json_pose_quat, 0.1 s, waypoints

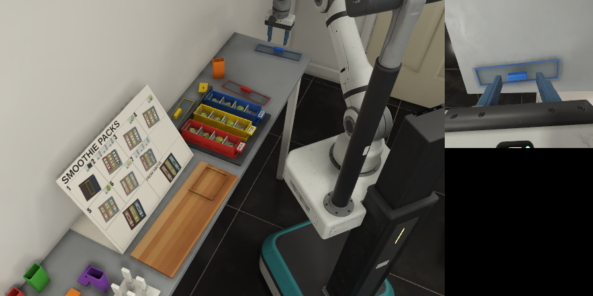R 715 -54 927, 0 0 -100, 72 70 0, 57. Base. Camera -616 748 2003, 61 -25 -75, -38 -92 0
{"arm": {"position": [0.715, -0.054, 0.927], "rotation": [0.000, -0.390, -0.921, -0.002], "gripper": 0.057}, "base": [0.000, 0.000, 0.000]}

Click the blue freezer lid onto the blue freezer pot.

{"arm": {"position": [0.725, -0.073, 0.909], "rotation": [-0.002, -0.389, -0.921, -0.003]}, "base": [0.000, 0.000, 0.001]}
